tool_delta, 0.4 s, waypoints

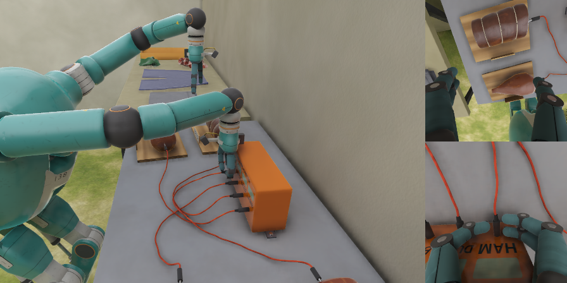R 56 476 738, 0 100 -1, -16 1 99, 19, tips 0 -18 130, 12 17 131, -12 18 131. L -57 288 1070, 0 100 0, -6 0 -100, 126, tips 0 75 145, 12 -74 147, -12 -74 147. Base. Camera 517, 1 45 90, 100 -3 0

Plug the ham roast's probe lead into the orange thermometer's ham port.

R515492457499498500525t500487500i500514500m500512500 L500500500 B500500500
